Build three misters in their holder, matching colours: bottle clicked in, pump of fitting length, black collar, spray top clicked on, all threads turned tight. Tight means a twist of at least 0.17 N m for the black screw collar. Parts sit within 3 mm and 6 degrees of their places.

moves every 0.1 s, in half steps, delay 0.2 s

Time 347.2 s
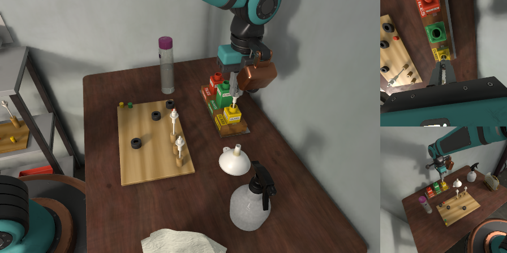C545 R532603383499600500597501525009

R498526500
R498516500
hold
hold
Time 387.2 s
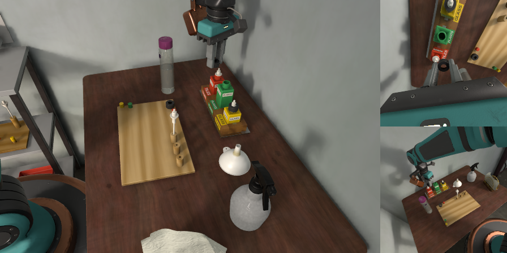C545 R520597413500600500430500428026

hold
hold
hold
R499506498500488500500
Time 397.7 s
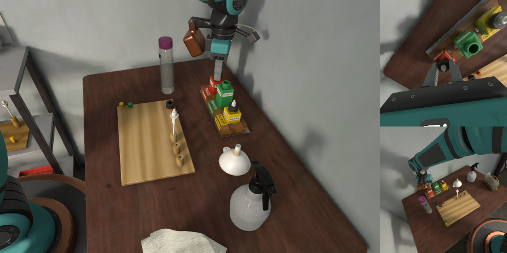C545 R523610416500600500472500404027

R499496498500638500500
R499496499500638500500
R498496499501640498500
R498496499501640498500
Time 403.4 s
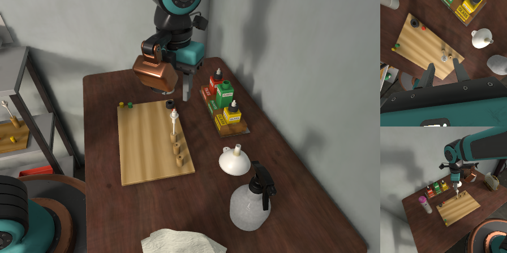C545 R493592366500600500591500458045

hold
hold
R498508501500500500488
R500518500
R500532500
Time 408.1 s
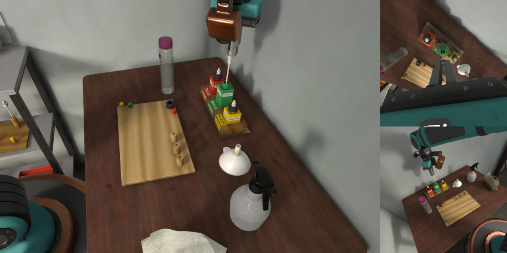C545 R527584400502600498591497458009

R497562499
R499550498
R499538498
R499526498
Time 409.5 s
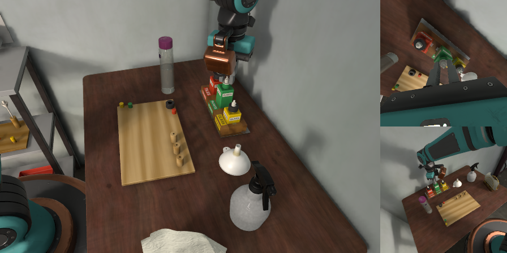C545 R527603400503600498591497458018

hold
hold
R499490498
R499476498
R495460498502496499500
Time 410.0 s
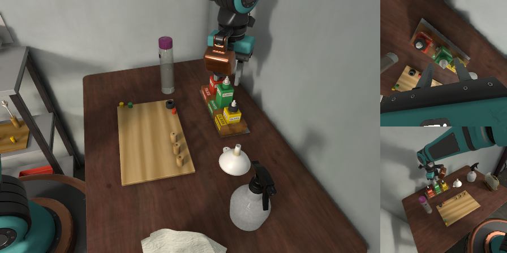C545 R527603400502600498591497458049

R485446500502486499500
R466448502502472499500
R441466504500456500500
R420492503502440499500
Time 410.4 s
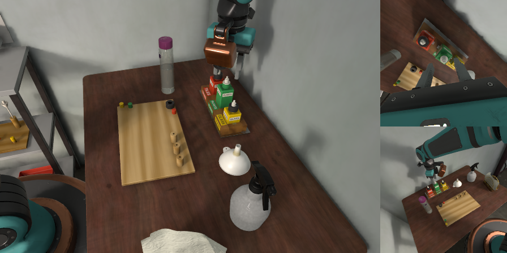C545 R526597400503600499593497462049

R407512503502426499500
R405524503504416499500
R406528504502410498500
R408530504502406496500
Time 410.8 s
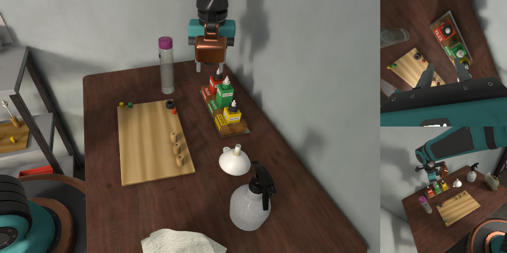C545 R515595400503600500600497492049

R410532504503406496500
R414540505503408497500
R422554503502412496500
R437566503503422495500
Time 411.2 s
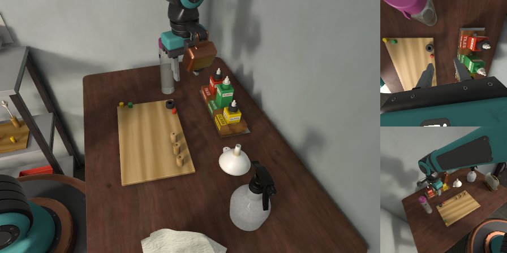C545 R497601401504600504586494551049

R459570501501438496500
R476562500503456497500
R489548498502472499500
R494530499
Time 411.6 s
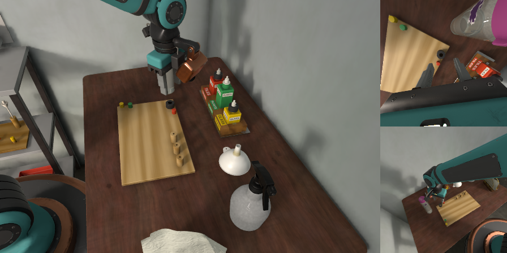C545 R487613402504600507555492583049

R499514498500494500500
hold
hold
hold
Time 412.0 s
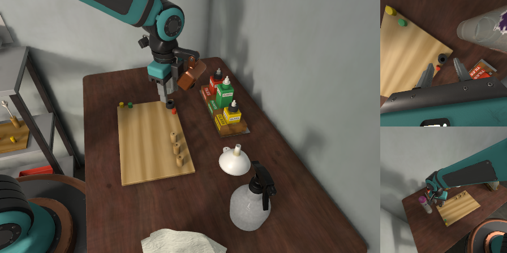C545 R486618402504600507547492588049

R498510501
R498526501
R498540501
R499544498
R499536498
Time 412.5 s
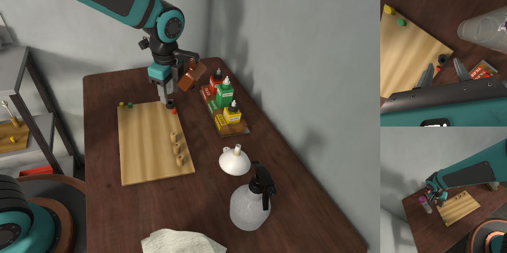C545 R486620402504600507547492588049

R499524498
R499512498
hold
hold
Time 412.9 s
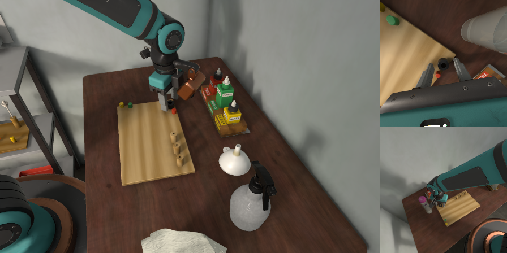C545 R486627402504600507547492588049

hold
R499498498502500499460
R499498498502500499460
R499498498500500500460
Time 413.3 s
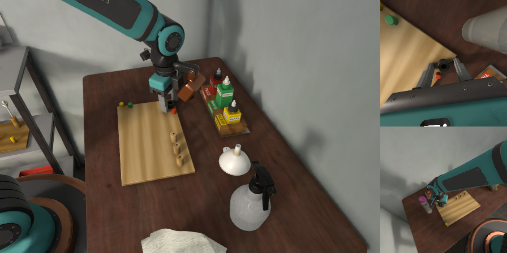C545 R486628402504600507548492588049

R500498500500500500473
R500494500
R499484498499496498500
R501468497499488498500
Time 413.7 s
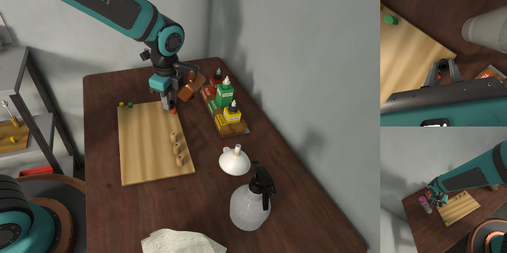C545 R486628402504600508547491588026

R509450491498466496500
R520436483496442497500
R533434476494420496500
R539438472494404496500
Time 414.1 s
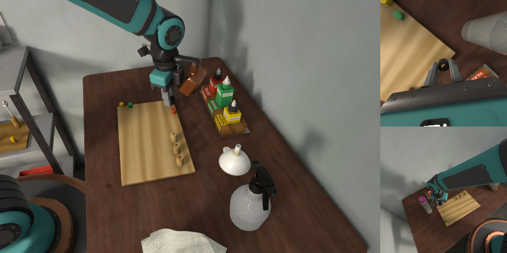C545 R487622401504600507537492593026

R544446473493396495500
R545450474494392494500
R549456479494390495500
R549458482495388496500
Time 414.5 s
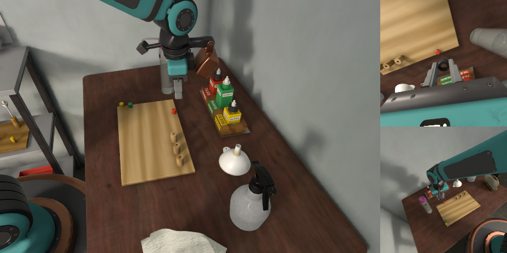C545 R494612397503600506481495598026

R549462485495388497500
R550462488495386497500
R549464492494386497500
R552464497495388496500
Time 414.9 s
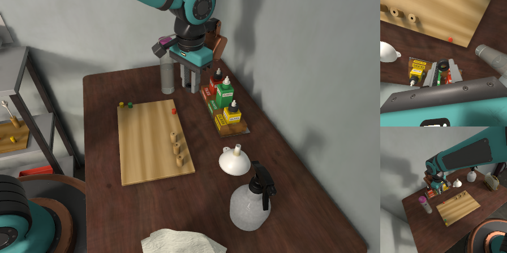C545 R503605394502600504424499565026

R555466502495388498500
R556464506496390499500
R560466513496392500500
R563468519496396500500
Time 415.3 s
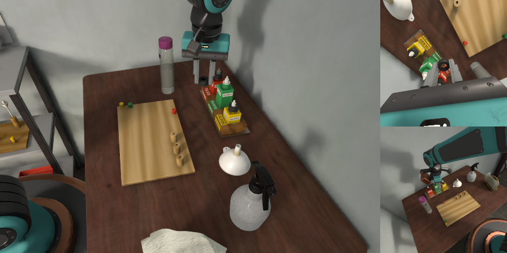C545 R512599394501600502400501504026

R562476525498408500500
R556486527498424499500
R540498522500448500500
R524508514500468500500
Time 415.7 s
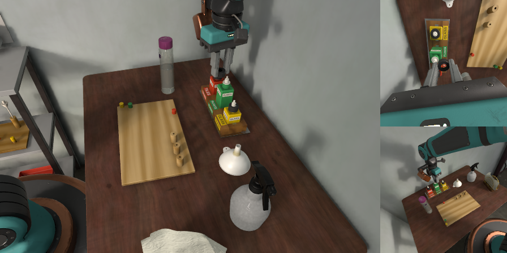C545 R523595397500600500415500447026

R511508506500484500500
hold
hold
hold
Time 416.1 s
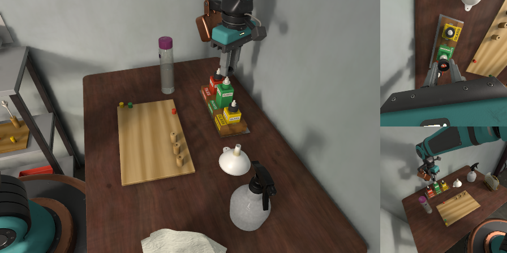C545 R527596400500600500427500432026

R499504499495488506500
R499512499490474510500
R499520499490456510500
R499524499494444505500
R499520498497434503500
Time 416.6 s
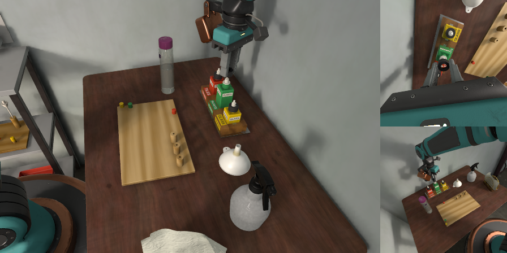C545 R527597400497600498432497427026

R499516498499432498500
R497512499499432498500
R497510499500436500500
R500508500500438500500
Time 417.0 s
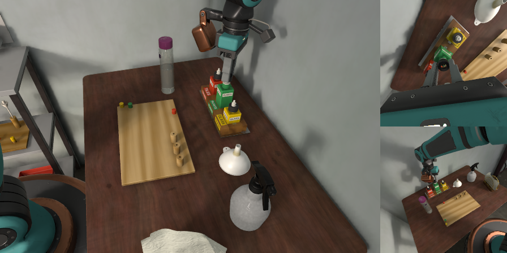C545 R527601400497600494462493408026

R500508500500440500500
R498508500500442500500
R498510500500448500500
R498510500500458500500
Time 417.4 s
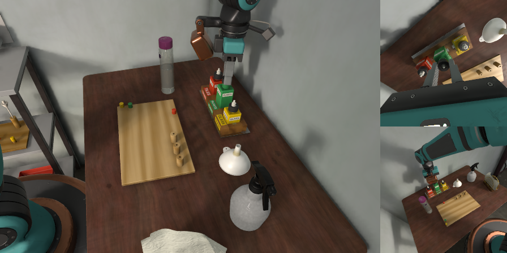C545 R528603400499600493499493400026

R498510500500468500500
hold
hold
hold
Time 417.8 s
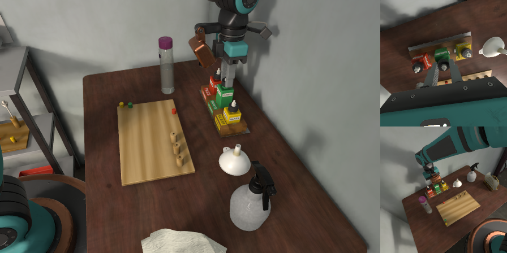C545 R527605400501600493524493403026

R499502498500498500500
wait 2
R498502499500524500500
R498500499500552500500
R499500498500590500500
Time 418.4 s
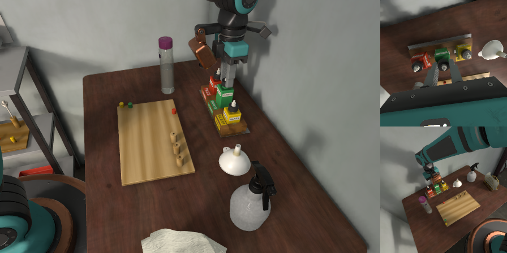C545 R527605400502600493529493405026

R498500498500616500500
R498500498500632500500
R498500498500638500500
R497500499500640500500
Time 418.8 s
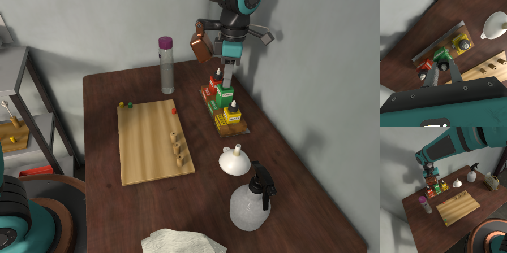C545 R527605400498600493478493403026

R497500499500640500500
R499500499500638500500
R498500499500638500500
R498500499500638500500
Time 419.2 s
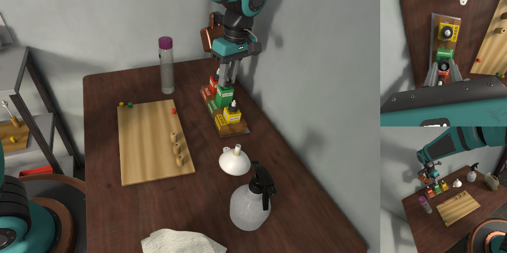C545 R527605400494600497413493450026

R498500500500638500500
R498500500500638502500
R498500498500638502500
R497500499501638502500
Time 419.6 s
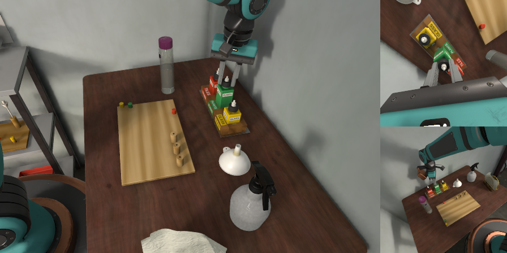C545 R527605400494600502405494530026

R499500498500638500500
R499500499500636500500
R498500499500632500500
R498500499502632501500
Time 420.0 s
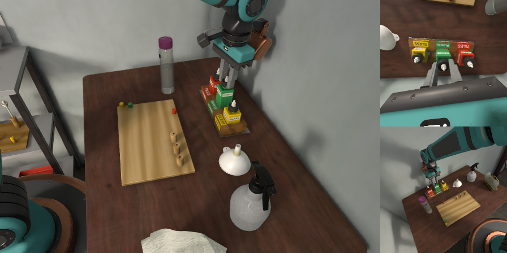C545 R527605400497600506457494590026

R498500500502630500500
R498500500502632500500
R500500498500630500500
R499500498500630500500
